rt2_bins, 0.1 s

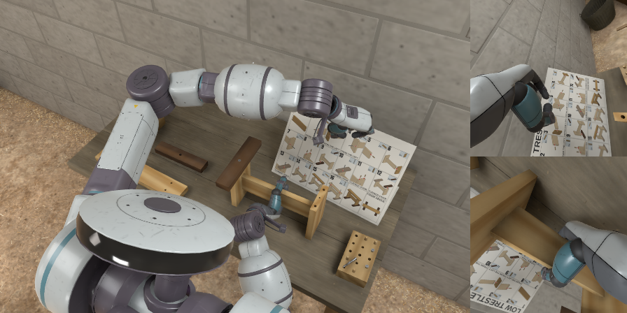R 676 19 99, 98 8 17, 17 2 -99, 24, tips 22 29 150, 29 81 151, 6 66 151. L 784 -130 321, 34 14 -93, -52 85 -6, 4, tips 24 -41 133, 27 -75 135, 8 -54 93. Base. Camera -73 -300 1222, 53 36 -77, 51 -86 -4

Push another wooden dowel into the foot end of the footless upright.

0 128 128 128 128 128 128 234 128 128 128 128 128 128 128 128 128 120 118 115 126 130 132 247 128 128 128 128 128 128 128 128 128 128 128 128
